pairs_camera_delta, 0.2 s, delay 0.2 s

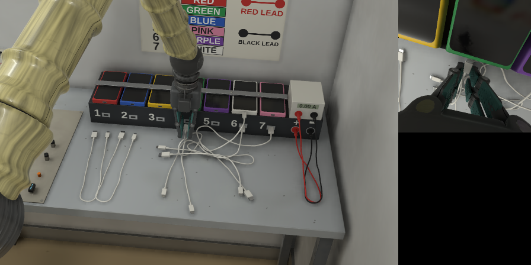R -39 -12 1459, -3 78 63, 100 8 -5, 15. Base. Camera 974, 3 -77 -64

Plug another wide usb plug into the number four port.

position x=+2 y=-4 z=+0 rotation rx=-3.7 ry=-0.8 rz=+0.1 grip=-15 | base forward=+0 left=+0 turn_left=+0.0
